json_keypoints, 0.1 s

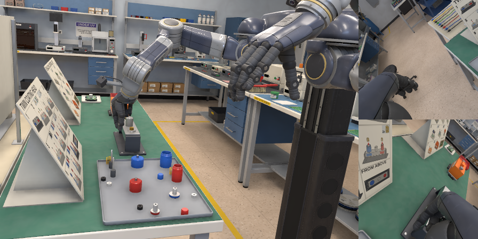R 539 -222 986, -1 -1 -100, 21 -98 0, 5, tips 16 31 124, 16 59 125, 6 44 74, -10 41 65, -22 39 59. L 361 381 1226, 0 0 -100, -100 0 0, 96, tips 15 12 123, 21 -106 124, 4 -106 125, -13 -107 122, -28 -104 102. Base. Camera 664 867 1314, -29 -92 -26, -96 28 8
{"right": {"points": [539.8, -221.5, 1106.2, 536.5, -209.7, 986.2, 541.9, -234.5, 986.3], "thumb": [15.5, 30.9, 123.9], "index": [16.0, 58.7, 124.9], "middle": [6.2, 44.0, 74.0], "ring": [-9.9, 40.7, 65.4], "little": [-21.6, 39.4, 59.3]}, "left": {"points": [361.7, 380.6, 1346.0, 303.3, 381.0, 1226.2, 419.3, 380.5, 1225.8], "thumb": [15.1, 12.0, 123.1], "index": [21.1, -105.7, 124.2], "middle": [4.0, -106.2, 125.3], "ring": [-12.5, -106.9, 121.5], "little": [-28.1, -104.4, 102.2]}, "base": [0.0, 0.0, 0.000]}

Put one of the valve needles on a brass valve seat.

{"right": {"points": [549.9, -194.7, 1100.7, 546.0, -185.2, 980.7, 553.1, -203.9, 980.7], "thumb": [14.5, 31.9, 124.9], "index": [15.0, 61.7, 125.9], "middle": [6.2, 43.0, 74.0], "ring": [-9.9, 39.7, 66.4], "little": [-20.6, 39.3, 59.3]}, "left": {"points": [361.9, 380.6, 1346.0, 303.4, 381.2, 1226.2, 419.4, 380.7, 1225.8]}, "base": [0.1, 0.0, 0.000]}
